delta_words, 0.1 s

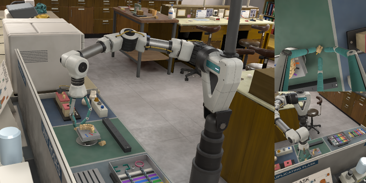R -229 746 1334, 0 100 0, 31 0 95, 29, tips 0 -21 200, 18 10 199, -18 11 199. Base. Camera 784, 3 39 92, 100 -8 0

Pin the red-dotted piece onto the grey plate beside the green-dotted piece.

R left 1 down 12 ccw 1 open 1t500500500i500500500m500500500 B500500500
